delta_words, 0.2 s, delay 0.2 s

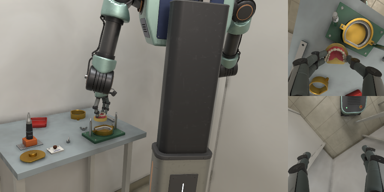R 377 277 1528, 0 100 0, -99 0 -17, 126, tips 0 -75 146, 12 74 147, -12 74 147. L -193 441 1241, 0 100 0, -38 0 -93, 49, tips 0 34 145, 12 -30 146, -12 -35 147. Base. Camera 1380, 2 26 97, 100 -8 0

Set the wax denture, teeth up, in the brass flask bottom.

R near 1 tipaway 0 L right 29 down 2 near 76 cw 22 close 15t500489498i500505499m500512498 B500500500
